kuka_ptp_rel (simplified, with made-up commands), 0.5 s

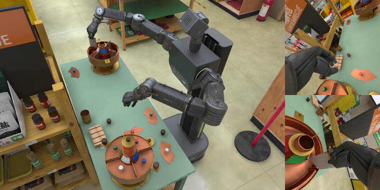R joints 109 75 -105 37 127 -74 -88, 487 -670 252, 22 -20 -96, 77 64 5, 0, tips 13 37 104, 19 45 105, 5 46 105, -9 36 47, -19 35 42. L joints 121 50 -106 108 104 -55 12, 509 121 313, 0 0 -100, -69 72 0, 10, tips 12 -28 104, 20 -51 105, 6 -51 105, -9 -34 56, -19 -34 49. Torso joints 666. Base. Camera 775 791 1170, -30 -61 -74, -90 44 1

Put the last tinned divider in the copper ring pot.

R: PTP_REL {A1 0.97, A2 -5.21, A3 -17.20, A4 -10.42, A5 18.52, A6 -2.64, A7 -7.23}
L: PTP_REL {A1 0.30, A2 -0.01, A3 0.00, A4 0.05, A5 0.18, A6 -0.14, A7 0.05}
L: GRIP(10.5)
SET_torso({t1 -1.5})
